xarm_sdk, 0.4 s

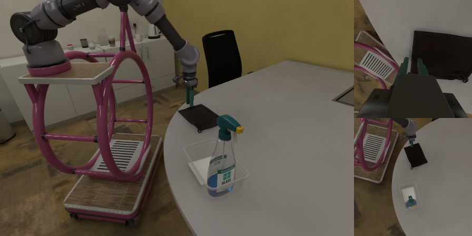R 105 559 36, -1 0 -100, 79 61 0, 24. Camera 1045 665 515, -84 -16 -51, -16 99 -5
arm.set_servo_cartesian([104.7, 558.6, 35.6, -179.7, -0.2, 127.6])
arm.set_gripper_position(260)

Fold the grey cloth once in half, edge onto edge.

arm.set_servo_cartesian([106.5, 548.9, 13.7, -179.7, -0.2, 126.6])
